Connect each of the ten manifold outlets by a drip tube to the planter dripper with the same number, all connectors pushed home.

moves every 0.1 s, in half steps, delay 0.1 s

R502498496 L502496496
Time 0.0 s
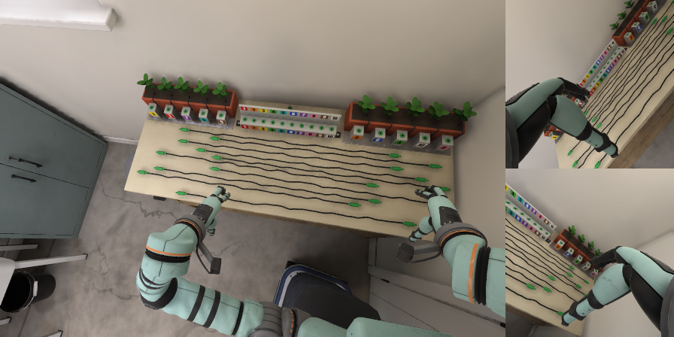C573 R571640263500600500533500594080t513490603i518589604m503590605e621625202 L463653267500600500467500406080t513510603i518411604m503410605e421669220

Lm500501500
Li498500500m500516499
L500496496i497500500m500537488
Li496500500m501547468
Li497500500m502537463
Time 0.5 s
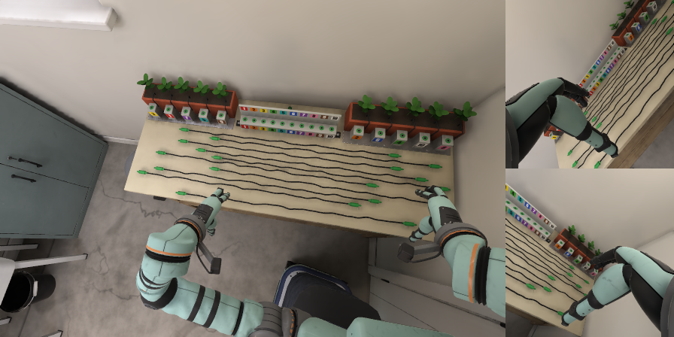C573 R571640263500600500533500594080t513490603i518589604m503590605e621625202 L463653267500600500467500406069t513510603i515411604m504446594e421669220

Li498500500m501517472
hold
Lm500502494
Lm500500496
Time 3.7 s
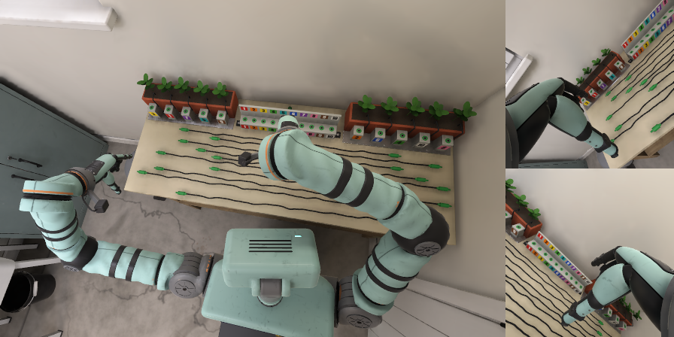C573 R504640308500600500518500598060t513489603i513589604m505537563e562625255 L397653294500600500482500402061t513511603i513411604m505463563e362669242

hold
hold
hold
hold
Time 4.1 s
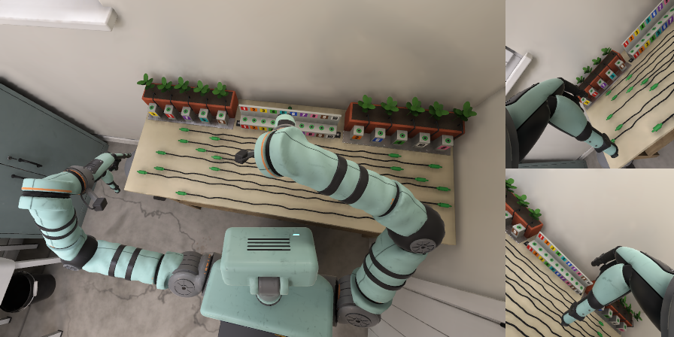C573 R503640309500600499518500598060t513489603i513589604m505537563e562625255 L395653295500600500482500402061t513511603i513411604m505463563e362669242

hold
R500496498
R501486494e495484489 L499486494e500490498
R501468490502500500500e494460475 L501468490502500500500e499472492
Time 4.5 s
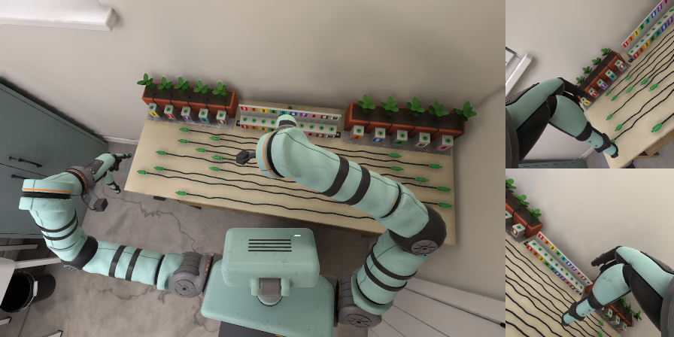C573 R503639308500600499518501598060t513489603i513589604m505537563e562623254 L396652295500600500482500402061t513511603i513411604m505463563e362668242

R501450488e491444469 L501450488e497454486
R501442488502500500500e487442473 L501442488502500500500e499444488
R503446494e486446479 L503444494e501446492
R504456502e489452485 L504452500e501448492
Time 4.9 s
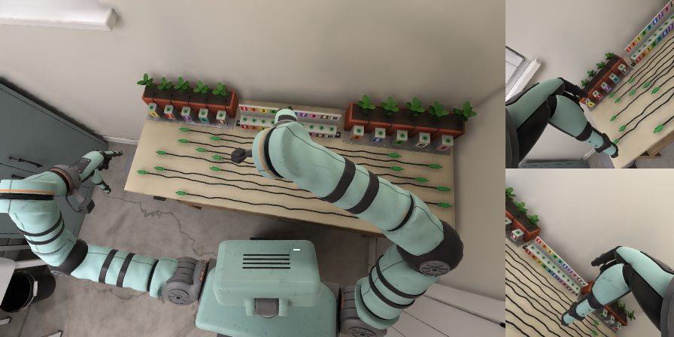C573 R503627306500600501518499598060t513489603i513589604m505537563e559610247 L395641293500600501482501402061t513511603i513411604m505463563e362657240

R504462504e491456489 L504460502e499452488
R502464502e491458489 L502460502e499454488
R502462500500500500500e489458489 L502460500500500500500e499456492
R504468500e493460491 L502466498e497458490
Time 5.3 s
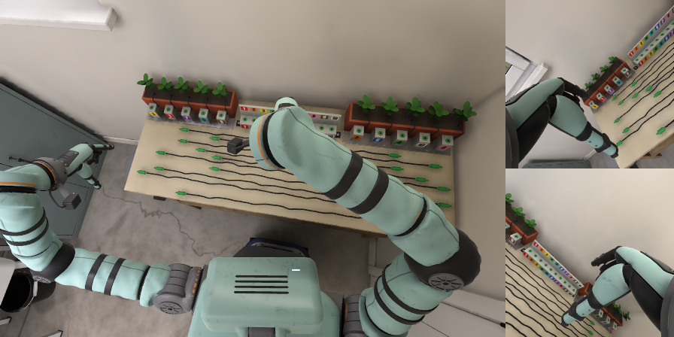C573 R503619307500600500518500598060t513489603i513589604m505537563e557600244 L396633294500600500482500402061t513511603i513411604m505463563e362647237

R504482502e498466498 L504478500500500500500e495468487
R504494502e500484502 L504492502e496486496
R504500502498500502500e498498504
hold
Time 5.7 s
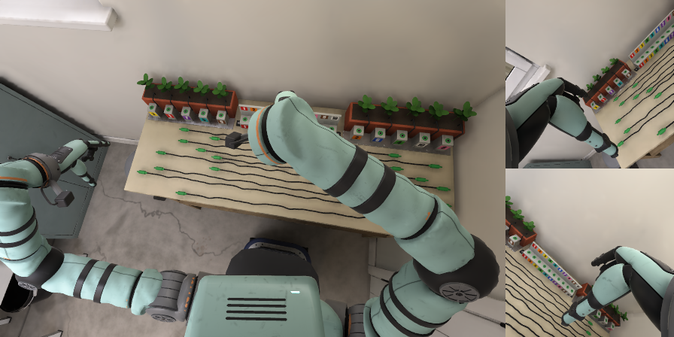C573 R504617308500600499518501598060t513489603i513589604m505537563e558596243 L396631295500600500482500402061t513511603i513411604m505463563e362643236

hold
L503494494500500500500
hold
L500498498
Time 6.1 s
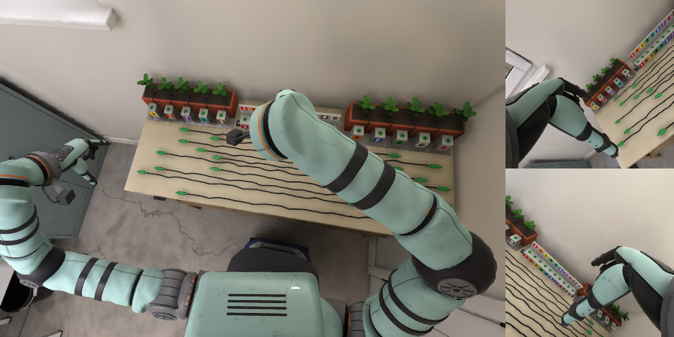C573 R504617309500600499518501598060t513489603i513589604m505537563e558596243 L396631295500600500482500402061t513511603i513411604m505463563e362643236

L499504506500496500500
L499512514498494500500
L498518520498492500500e499508508
L497524526498490500500e499512510
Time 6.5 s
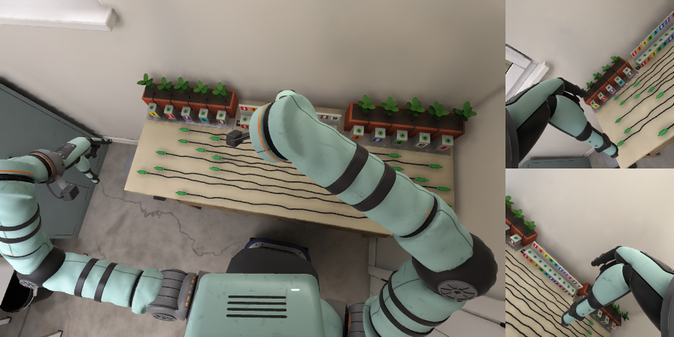C573 R504617308500600499518501598060t513489603i513589604m505537563e557596243 L395634299501600499486499401061t513511603i513411604m505463563e361643237

L495530532498488500500e499512510
L494538536498488500500e499512512
L496546542498488502500e499514512
L495552546498486504500e500514516
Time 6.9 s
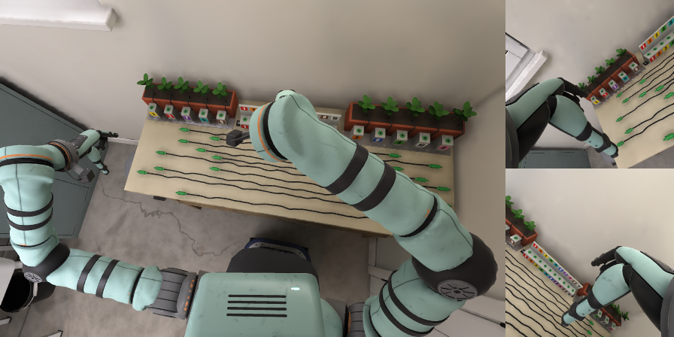C573 R503617308500600499518501598060t513489603i513589604m505537563e557596243 L394643307501600496495496400061t513511603i513411604m505463563e361646239

L495558550500486504500e500518518
L497562552502488504500e500518518
L501568554501492506500e502518522
L503570553501494508500e502520524
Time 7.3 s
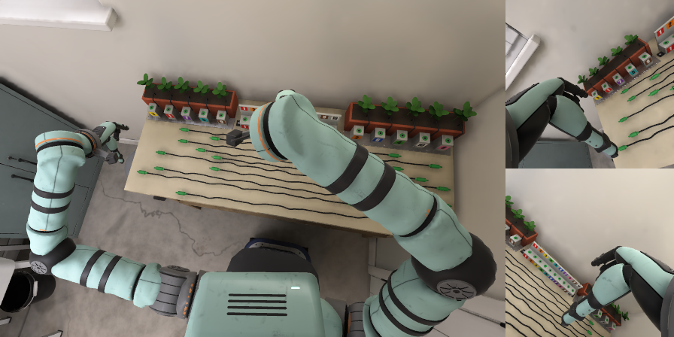C573 R503617308500600499518501598060t513489603i513589604m505537563e557596243 L393656318498600495504495400061t513511603i513411604m505463563e361649242

L507572551503496510500e503518526
L511572549505498513500e505514527
L514572546505502513500e507514529
L516570542505504515500e507516529
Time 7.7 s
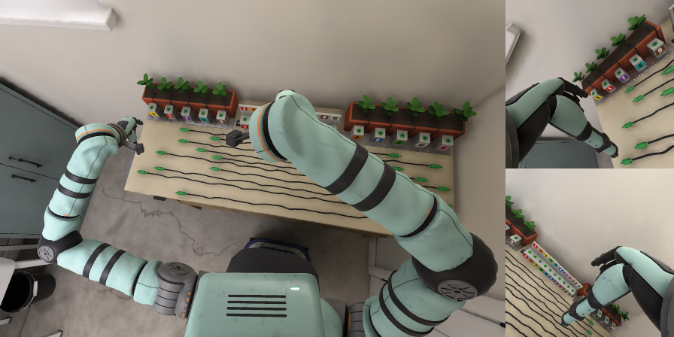C573 R503617308500600499518501598060t513489603i513589604m505537563e558596243 L394675331488599496506497400061t513511603i513411604m505463563e363652249

L520568538507508515500e509512529
L523562534507510515500e511506529
L521556528507512515500e510500523
L522552522505514515500e510502523
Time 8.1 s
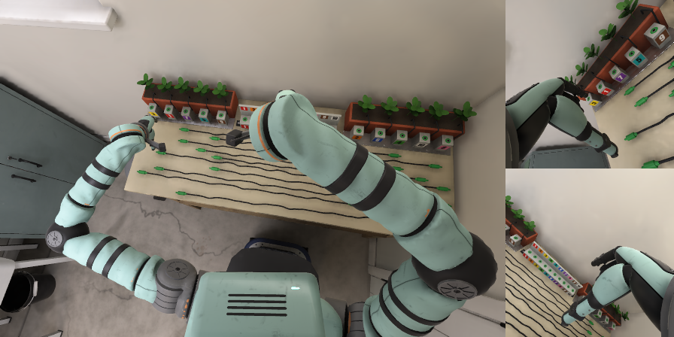C573 R503617308500600499518501598060t513489603i513589604m505537563e557596243 L398689340477597501499501400061t513511603i513411604m505463563e365653255

L521546516505514513500e508502519
L519540514505514513500e508498517
L517534510503514510500e508500517
L514526505503512510500e509498515
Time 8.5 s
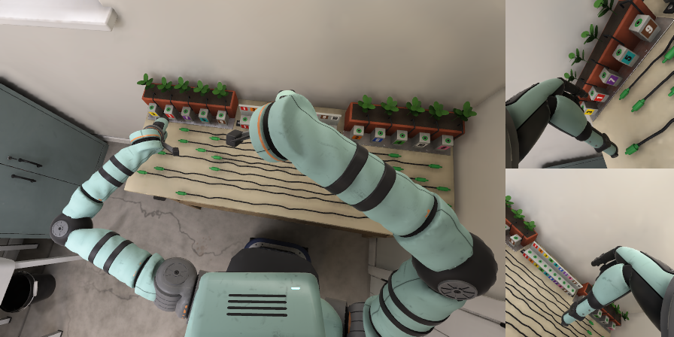C573 R503617308500600499518501598060t513489603i513589604m505537563e557596243 L401699343468595506489503401061t513511603i513411604m505463563e367653259

L512520503503510508500e507494511
L510516501501508506500e505502511
L506508501e503500506
hold
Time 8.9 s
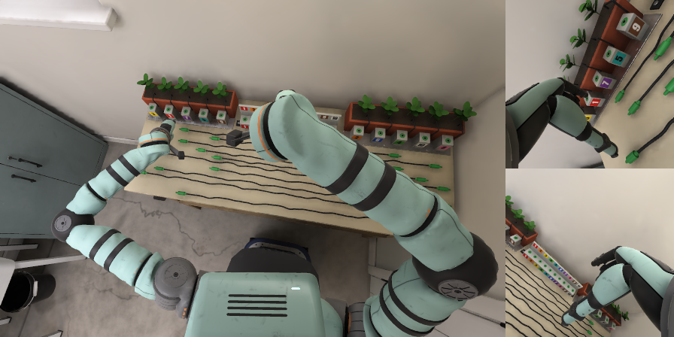C573 R503617308500600499518501598060t513489603i513589604m505537563e558596243 L403704345464593509483503402061t513511603i513411604m505463563e368652260

L502498496502502500500
hold
L502496498500500500500
hold
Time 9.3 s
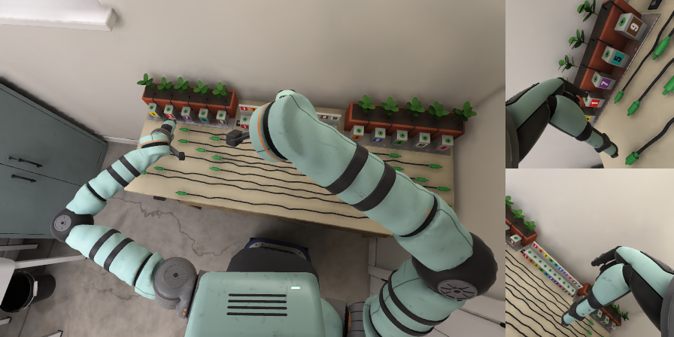C573 R503617308500600499518501598060t513489603i513589604m505537563e557596243 L403704345464593510482504402061t513511603i513411604m505463563e368652260

R502498498
R500502500500500504500
R494508503499500514500
R487516507495500526500e517514516
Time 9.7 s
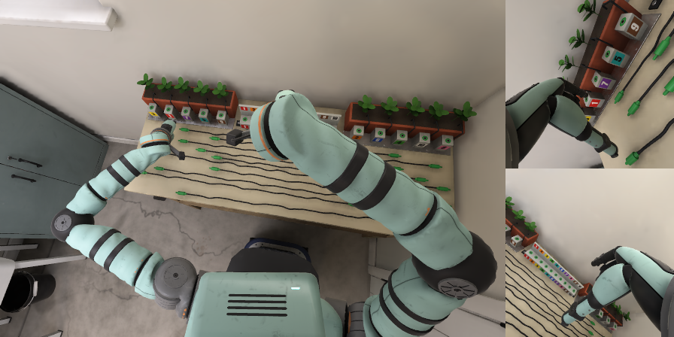C573 R502618309495600499518502598060t513489603i513589604m505537563e559597244 L403704345464593510482504402061t513511603i513411604m505463563e368652260

R483526512490502537500e524518518
R475528514487506551500e532526525
R469526513482510564500e541536530
R465522511474516578500e549544533
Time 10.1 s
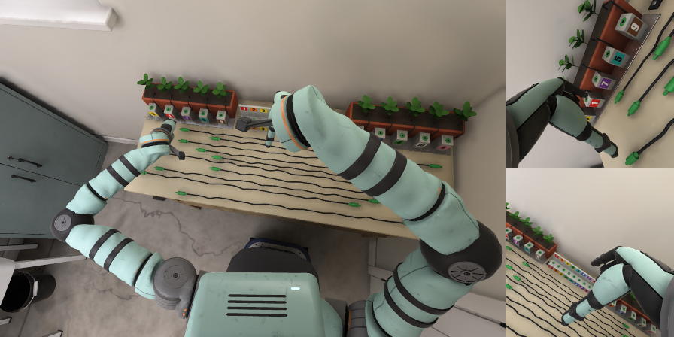C573 R495624312459591490518519596060t513489603i513589604m505537563e566602249 L403704345464593510482504402061t513511603i513411604m505463563e368652260

R467510513465522591500e557550532
R472492515454530604500e561558530
R488474523441540613500e566566527
R513460535428546621500e570572519
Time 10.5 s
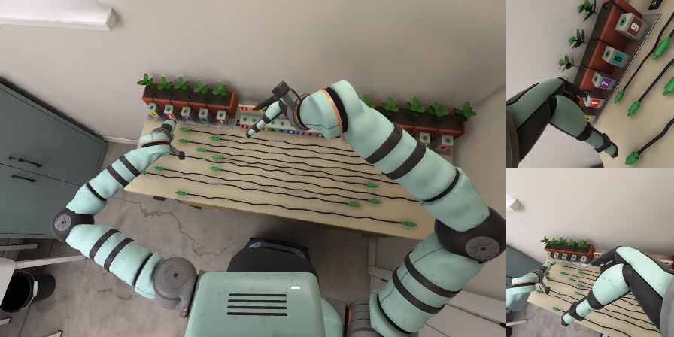C573 R487622316407532485508561578060t513489603i513589604m505537563e579614255 L403704345464593510482504402061t513511603i513411604m505463563e368652260

R545450551417552628500e575578511
R586454569404556633500e574582505
R626472583396558638500
R662502592390558640500
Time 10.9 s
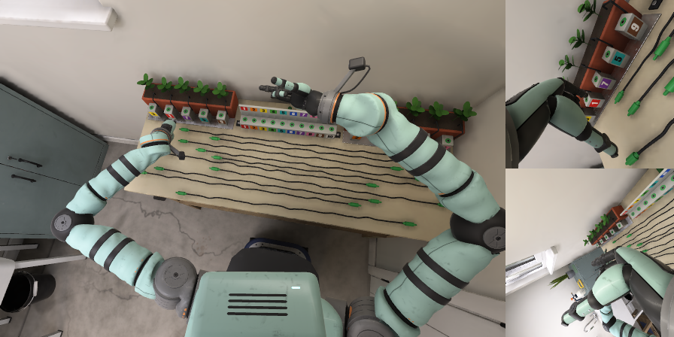C573 R504611333425444536452583529060t513489603i513589604m505536563e595630254 L403704345464593510482504402061t513511603i513411604m505463563e368652260

R690540591389558642500
R706584575393562642500
R708624549400564639500e556566457
R699654518407566631500e549556453
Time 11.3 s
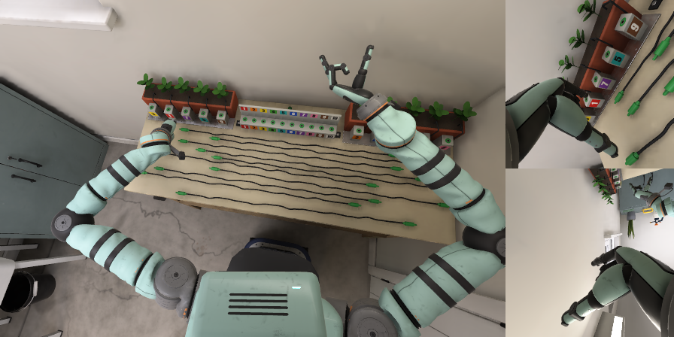C573 R550629352515470594403515521060t513489603i513589604m505536563e609646247 L403704345464593510482504402061t513511603i513411604m505463563e368652260

R682670484418572622500 L500496496
R659676453427576611500
R634668427434576596500
R610652408442576581500
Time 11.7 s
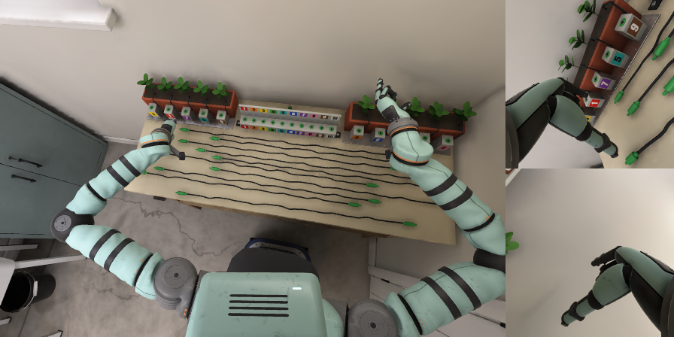C573 R584664345553544573432470567060t513489603i513589604m505536563e616654238 L403704344464593510482504402061t513511603i513411604m505463563e368652260

R586632398449574565500e520520456
R566610398457566550500e516522463
R552586405464558539500e511516471
R539566415471550527500e509508475
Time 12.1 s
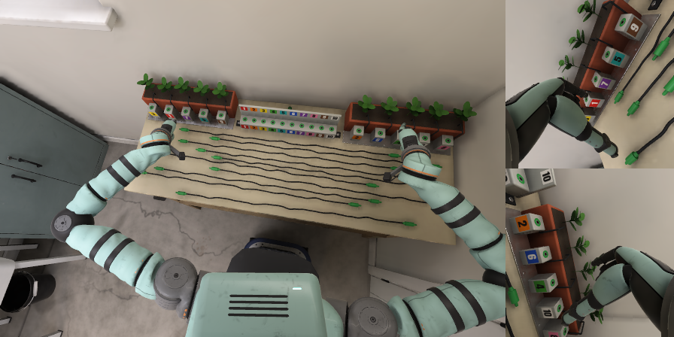C573 R602696320545588517495483598060t513489603i513589604m505536563e622658225 L403704344464593510482504402061t513511603i513411604m505463563e368652260

R525546432478538518500e506502480
R517528451483526512500e503504490
R509514471489516507500
R503504486
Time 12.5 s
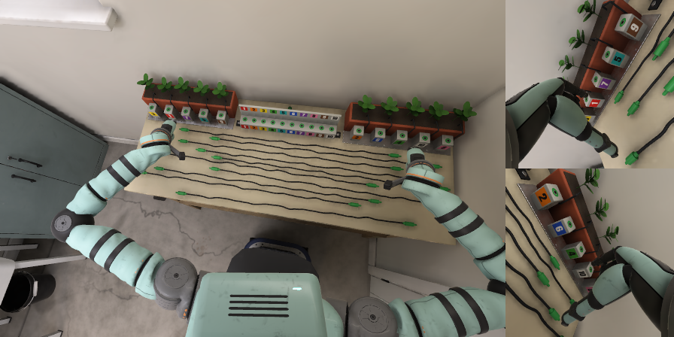C573 R606704308537593497517496598060t513489603i513589604m505536563e623659221 L403704344464593510482504402061t513511603i513411604m505463563e368652260

R500498496
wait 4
R500496498
R500494496
hold
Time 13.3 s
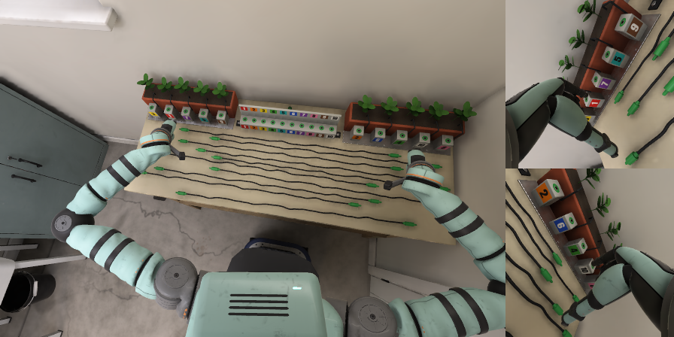C573 R606704308537593497517497598060t513489603i513589604m505536563e623658221 L403704344464593510482504402061t513511603i513411604m505463563e368652260

R498496498
hold
hold
R500508500t500505501i500496501 L500506502t500495501i500505501
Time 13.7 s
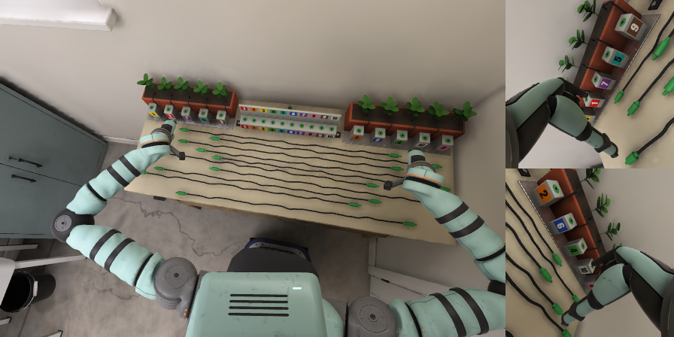C573 R606703308537593497517497598060t513489603i513589604m505536563e623658221 L403704344464593510482504402061t513511603i513411604m505463563e368652260

R502522504t500509500i499491499 L502518504t500491500i499509499
R503532512502502498500t500511496i500488495 L503530510t500489496i500511495
R502540516t500513489i500486487 L502538516500498502500t500487489i500513488
R502548518t500512487i500489488 L504546519t500488487i500511488
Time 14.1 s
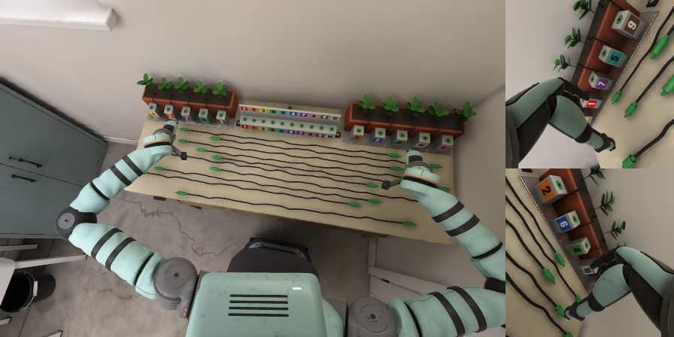C573 R607709310538593497518496598044t513500602i513577602m505536563e622663224 L404709347464593510482503402044t513500602i513423602m505463563e369656263

R504550519t500511490i500490492 L504550519t500489490i500510492
R503546512t501511495i501490497 L503546512t501489495i501510497
R502540504500498500500t501510498i501490499 L502540504t501490498i501510499
R500532500t501511499i501495500 L500530500502502498500t501489499i501505499
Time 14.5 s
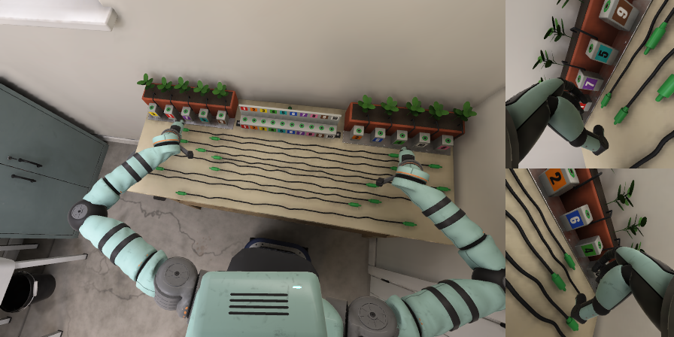C573 R607719313538592497518496598025t513512591i513565592m505536563e621668226 L404719350463592509483503401026t513488591i513435592m505463563e370661267

R500522498i501495500 L500520498i501505500
R500508498500500500500t499499499i500498499 L500510498t499501500i500503499
R500500498t500505498i502489496m500500498 Lt500496498i502511496m501500498
Rt500497500i500498500m501500500 Lt500503500i500502500m501500500
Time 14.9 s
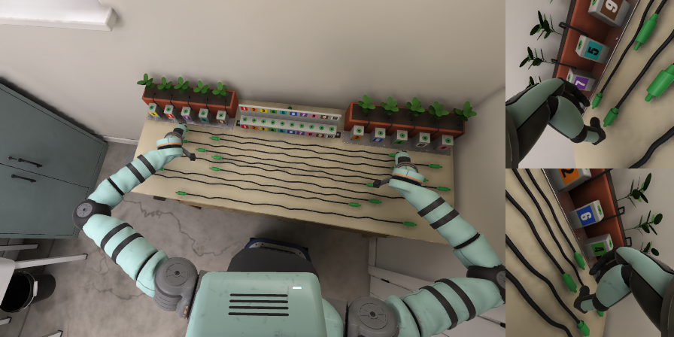C573 R607725314538593497518496598013t514521590i514557591m505536562e621671227 L404725351464593510482504402013t514479590i514443591m505463563e371663267

Rt501501501m500500501 Lt501498500
Rt501502499i500498500m500500501 Lt501495499i501504500m499500500
Rt501513495i502488494m500500498 Lt502485494i503514493m500500497
Rt500501500i500500501m500500499 L500494496t500499500i500501500m499500500
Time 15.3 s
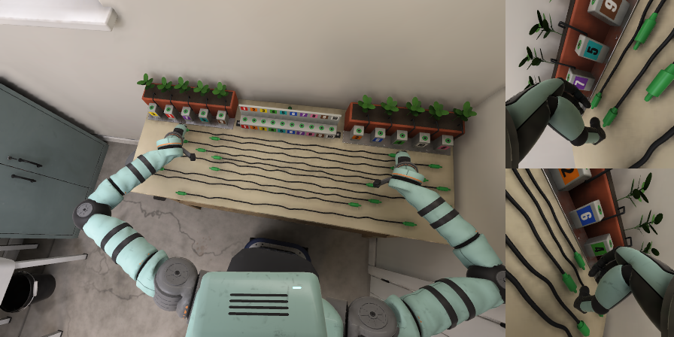C573 R607725314538593497518496598010t514522590i515554591m505536563e621671227 L404725351464593510482504402010t514477590i515446591m505463562e371663267

Ri499505503m500500501 L498492496t500504502i498493503m500500501
Rm500500501
Ri499504501 L500496498
hold
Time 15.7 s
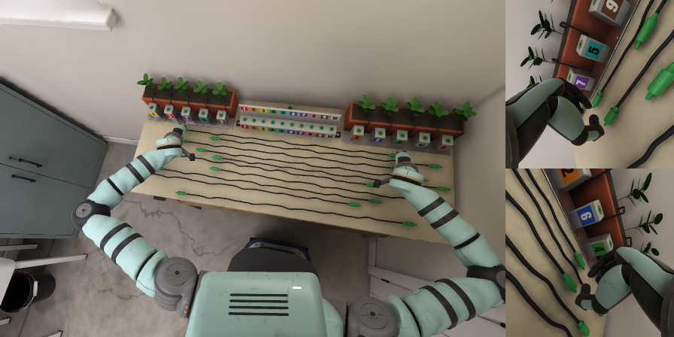C573 R607725314538593497518496598009t514524590i515555592m505536562e621671227 L404724350464593510482504402009t515476590i515445592m505463562e371663267

hold
R498518498 L500520496
R498538498 L499540492
R500538498 L499540494
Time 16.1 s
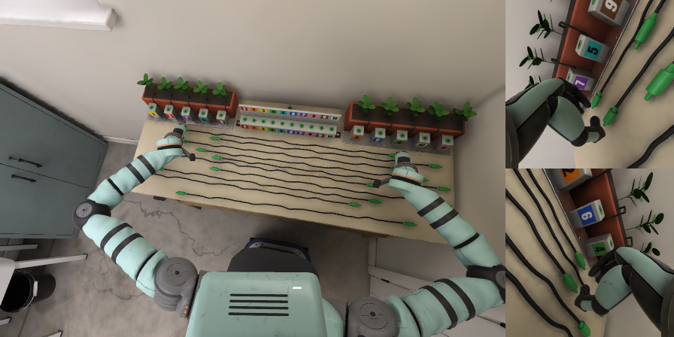C573 R607728314538593496518497598010t514524590i514555592m505536562e621673227 L404727350464593510482504402010t515477591i514444592m505463562e371665267

R500528500500498502500 L498530498
R500516498 L500516498
R498506498t500502500i500497500 L500506496t500497500i500503500
Rt500504500i500495500 Lt500495500i501506500
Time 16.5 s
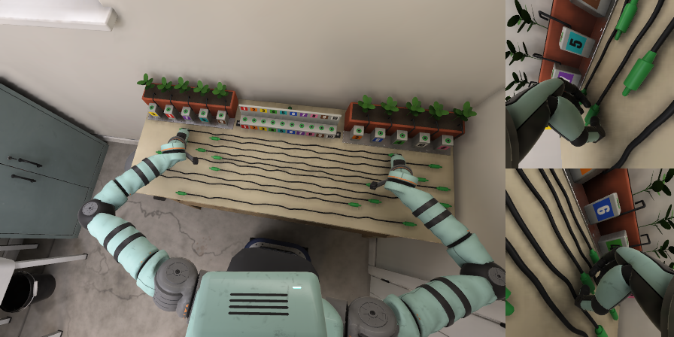C573 R607734314537593497517497599009t514524590i514555592m505536562e620676227 L404734350464593510482504402010t515477591i514444592m505463562e371668268

R500498498 L500498498
Rt501504500i501495500 Li501506500
Ri501495500 Lt500503500i500501499
Rt500500499i500497499 Lt500498498i501505497m500500499
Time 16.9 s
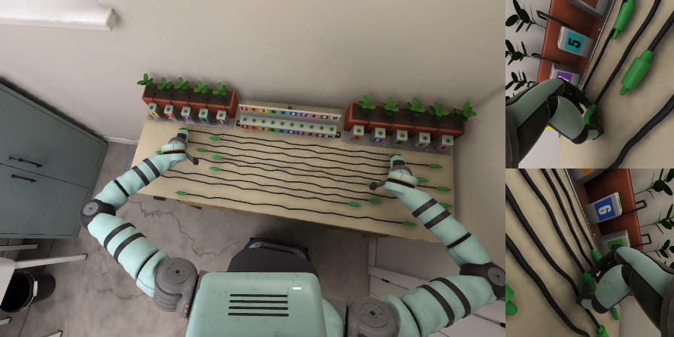C573 R607734314537593497517497599004t514527591i515551592m505536562e620676227 L404734350464593510482504402004t515473591i515449593m505463562e371668268

Rt501506497i502492496m500500498 Lt501492495i502509494m500500497
Rt501512494i502487492m500500497 Lt501487493i502512493
Rt502514493i503487492 Lm500500497
Rm500500497 Lt501488495i501512494m500500497
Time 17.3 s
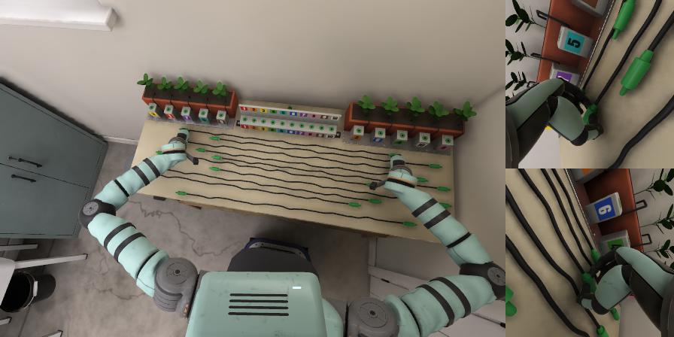C573 R607734314537593497517497599002t514527590i518548591m505536560e620676227 L404734350464593510482504402002t515472589i517451591m505463560e371668268

Rt502511495i500489494m500500497
R500498498t501507497i501493496 Lm500500497
Rt501506498i501494497m500500497 Lt502488494i500512493
hold
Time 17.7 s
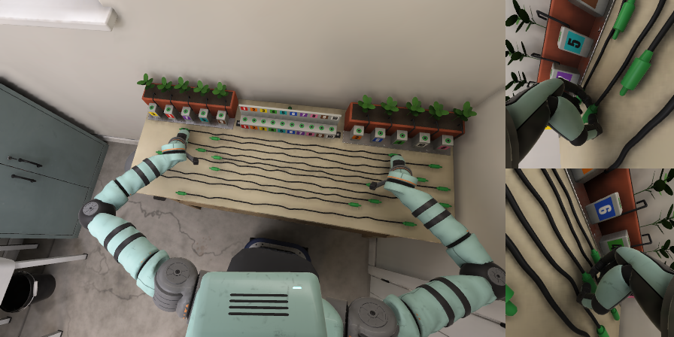C573 R607734314537593497517497599002t514527590i515548591m506536557e620676227 L404734350464593510482504402001t514472589i518452591m505463556e371668268

Rm500500497 L500496498500502500500t503488494m500500498
R500492498503494506500 L500492498501508494500
R502486498507488515500 L500486498502514484500
R504480498510482523500 L504480496505520474500m500499498
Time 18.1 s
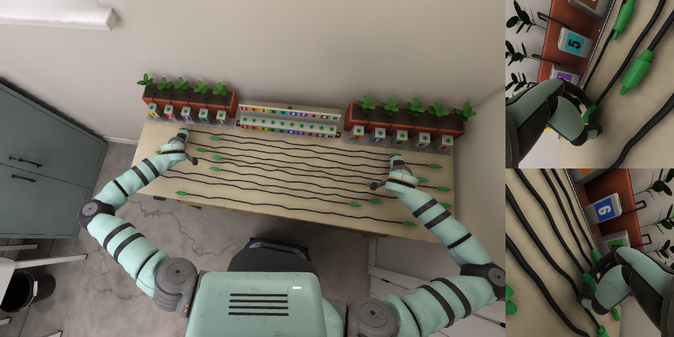C573 R607733314534594499514496599003t514527590i515548592m506536554e621674225 L404733350467594512478504402002t515472589i517451592m505463554e370666266

R506478501513478529500m500501499 L508476497505524468500
R508476505517478536500t501508497i502492496 L516474500506526462500
R509474509518480538500t501510496i502491495 L524472502506526458500
R509476511519486536500t501511495i502490494 L530474503504520460500
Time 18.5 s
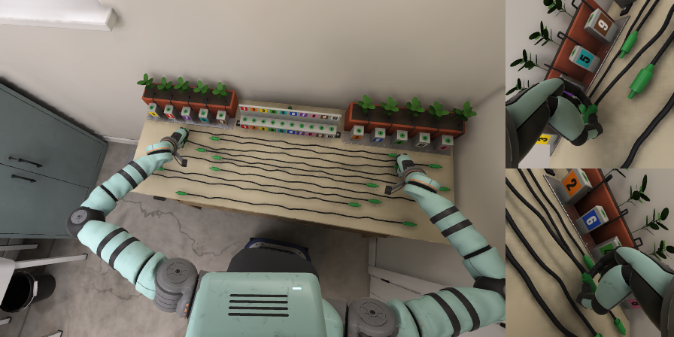C573 R607730315514598511502489599003t515527590i515548592m506537553e623670219 L407729350490598518465514407002t515472589i517451592m505462553e367662262

R509480511517492532500t501512494i501488493 L532478503504514464500
R507482511515496528500t501511495i501489494 L538482504503510466500
R507484511516500526500t501506498i500493497 L542482502503508468500
R507482513517504528500t502506498 L552480501501506466500
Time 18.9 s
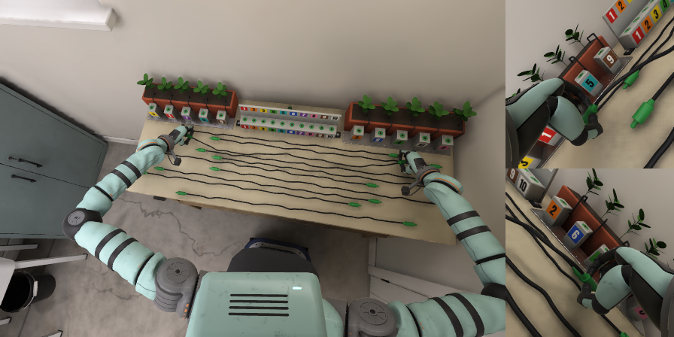C573 R609725319486596525499475597002t513528590i520547592m506537553e624668215 L417724351523595520460528413002t515472589i517451592m505462552e367663261

R507480515519506532500t503506498 L564480500500504462500
R509480515523510536500 L582478500500502456500
R513478515524516539500t502507497 L599476498501498452500
R513476513526522541500t502509496i501492495 L609474497499494452500
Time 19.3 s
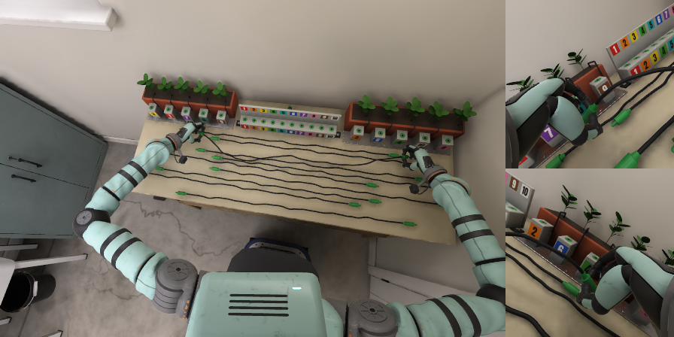C573 R610721323465585540513462592003t515527590i516548592m506537553e624677213 L433720352551584520469539414002t515472589i517451592m505462552e369673263

R511476511526524539500t502511495i502490494 L613474495499490452500
R509476507525526537500t502512494i502489493 L615476491498488456500e535506548
R508476503525530537500t502513494i501488493 L616478489496486457500e543512551
R508474501525532537500t503514493i499487491 L614480487496482459500e551524551
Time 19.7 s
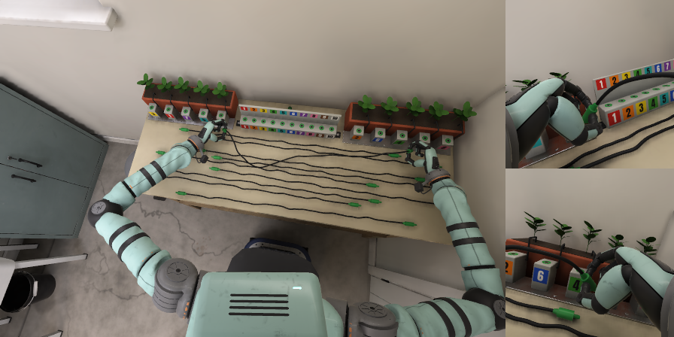C573 R612715326454563562542454578002t514528590i519548592m506537553e622686208 L459714351575562524491545411002t515472589i517451592m505462552e376675273

R506474499523532534500 L614478485496480461500t503489495e559536552
R502474496523532532500i502487492 L612480483494478463500
R503474494521534532500t502512494i502489493e496516498 L610482483493476465500
R503476492519538532500t501510495i502490494 L608482483493474467500
